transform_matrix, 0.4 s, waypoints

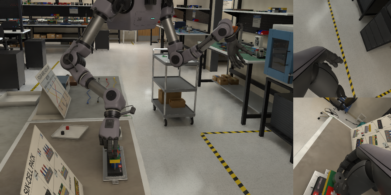R 306 -541 105, 0 1 -100, 52 -85 -1, 18, tips 15 29 124, 22 64 125, 5 61 125, -12 42 56, -28 40 51. L 526 349 388, 81 -4 -58, 45 -61 66, 96, tips 15 12 123, 26 -105 124, 5 -106 125, -16 -106 122, -40 -102 103. Base. Camera 1031 -1406 672, -53 80 -29, 83 56 2
right matrix: 0.855 0.519 -0.002 0.306 0.519 -0.855 0.008 -0.541 0.003 -0.007 -1.000 0.105; gripper: 0.018; thumb: 0.015 0.029 0.124; index: 0.022 0.064 0.125; middle: 0.005 0.061 0.125; ring: -0.012 0.042 0.056; little: -0.028 0.040 0.051
left matrix: 0.381 0.446 0.810 0.526 0.794 -0.607 -0.039 0.349 0.474 0.658 -0.585 0.388; gripper: 0.096; thumb: 0.015 0.012 0.123; index: 0.026 -0.105 0.124; middle: 0.005 -0.106 0.125; ring: -0.016 -0.106 0.122; little: -0.040 -0.102 0.103
base: 0.000 0.000 0.000

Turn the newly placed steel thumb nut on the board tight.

right matrix: 0.945 -0.326 -0.003 0.308 -0.326 -0.945 0.002 -0.541 -0.003 -0.001 -1.000 0.105; gripper: 0.004; thumb: 0.017 0.046 0.119; index: 0.021 0.054 0.123; middle: 0.005 0.056 0.123; little: -0.027 0.039 0.052
left matrix: 0.379 0.447 0.810 0.526 0.794 -0.607 -0.037 0.349 0.475 0.657 -0.585 0.388
